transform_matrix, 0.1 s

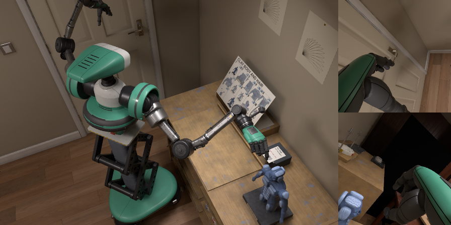R -20 -830 458, -38 -44 -81, -55 -60 58, 26, tips 15 18 125, 15 76 125, 6 43 74, -10 41 65, -22 39 59. L 431 305 629, 0 0 -100, -100 0 0, 96, tips 15 12 123, 21 -106 124, 4 -106 125, -13 -107 122, -28 -104 102. Base. Camera -851 -920 1633, 56 37 -74, 47 -88 -9
right matrix: 0.744 -0.549 -0.381 -0.020 -0.668 -0.601 -0.439 -0.830 0.013 0.581 -0.814 0.458; gripper: 0.026; thumb: 0.015 0.018 0.125; index: 0.015 0.076 0.125; middle: 0.006 0.043 0.074; ring: -0.010 0.041 0.065; little: -0.022 0.039 0.059
left matrix: 0.000 -1.000 -0.003 0.431 -1.000 0.000 0.000 0.305 0.000 0.003 -1.000 0.629; gripper: 0.096; thumb: 0.015 0.012 0.123; index: 0.021 -0.106 0.124; middle: 0.004 -0.106 0.125; ring: -0.013 -0.107 0.122; little: -0.028 -0.104 0.102
base: 0.000 0.000 0.000

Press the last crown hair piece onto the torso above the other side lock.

right matrix: 0.741 -0.550 -0.385 -0.042 -0.672 -0.600 -0.434 -0.808 0.008 0.581 -0.814 0.484; gripper: 0.027; middle: 0.006 0.043 0.075; little: -0.021 0.039 0.059
left matrix: 0.000 -1.000 -0.003 0.431 -1.000 0.000 -0.001 0.306 0.001 0.003 -1.000 0.629
